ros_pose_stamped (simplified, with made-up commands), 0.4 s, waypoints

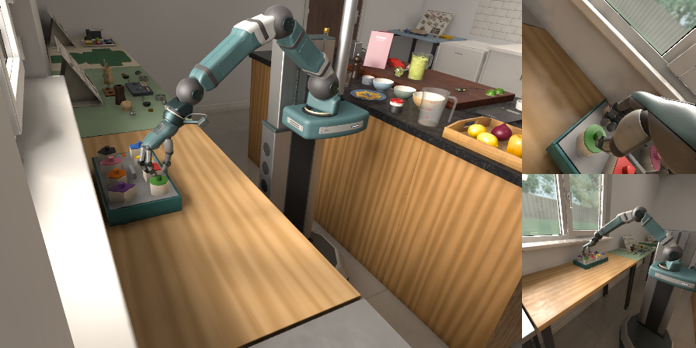R 227 -670 123, 3 -3 -100, 19 -98 3, 20, tips 15 30 125, 24 64 125, 7 65 126. Base. Camera 1183 -870 643, -76 43 -48, 46 89 5
pose: {position: {x: 0.2269, y: -0.6697, z: 0.1231}, orientation: {x: 0.995, y: 0.098, z: 0.012, w: 0.016}}
gripper: {position: 0.0196}
thumb: {thumb_x: 0.0153, thumb_y: 0.0297, thumb_z: 0.1245}
index: {index_x: 0.0240, index_y: 0.0637, index_z: 0.1254}
middle: {middle_x: 0.0066, middle_y: 0.0648, middle_z: 0.1258}
base: {forward: 0.0000, left: 0.0000, turn_left: 0.000}

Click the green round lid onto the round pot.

pose: {position: {x: 0.2137, y: -0.6185, z: 0.1924}, orientation: {x: 0.995, y: 0.102, z: 0.005, w: 0.010}}
gripper: {position: 0.0576}
thumb: {thumb_x: 0.0153, thumb_y: 0.0089, thumb_z: 0.1245}
index: {index_x: 0.0240, index_y: 0.0848, index_z: 0.1253}
middle: {middle_x: 0.0066, middle_y: 0.0847, middle_z: 0.1258}
base: {forward: 0.0001, left: 0.0000, turn_left: 0.000}
